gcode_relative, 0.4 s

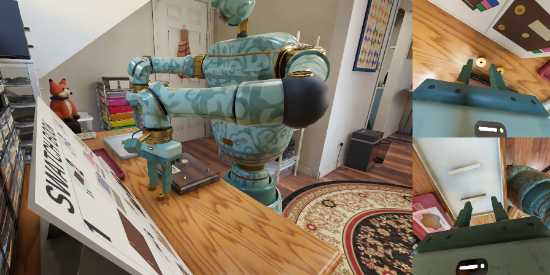R 405 -256 109, 0 0 -100, -100 -1 0, 44. L 521 135 40, 1 0 -100, 27 -96 1, 38. Base. Camera 714 567 317, -59 -75 -31, -79 61 2

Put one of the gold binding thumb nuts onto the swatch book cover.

T2 G91 G1 X-0.7 Y0.1 Z-13.8
